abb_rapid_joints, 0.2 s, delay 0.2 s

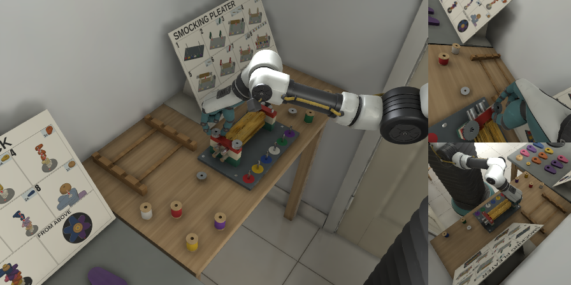R joints 29 12 72 14 -64 -5, 596 -323 95, 0 1 -100, 100 1 0, 10, tips 13 30 125, 17 65 126, 7 45 69, -10 42 62, -22 40 56. Torso joints 408. Base. Camera 536 402 789, 6 -70 -71, -99 -12 3
MoveAbsJ [28.7,12.0,72.0,13.6,-63.7,-4.5], vmax, fine, tool0;
g_MoveTo 10.4;
Set_thumb [13.4,29.7,124.8];
Set_index [16.9,65.0,125.8];
Set_middle [6.9,45.2,69.5];
Set_ring [-9.7,41.9,62.3];
Set_little [-21.8,40.2,55.9];
Set_torso [407.7];
Set_base [0.0,0.0,0.0];

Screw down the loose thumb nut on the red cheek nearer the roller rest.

MoveAbsJ [28.6,12.0,72.1,13.6,-63.7,-4.5], vmax, fine, tool0;
g_MoveTo 17.9;
Set_thumb [12.9,24.6,124.4];
Set_index [16.9,69.6,125.4];
Set_middle [6.9,45.1,69.1];
Set_ring [-9.7,41.9,62.0];
Set_little [-21.6,40.2,55.9];
Set_base [-0.2,0.1,0.0];
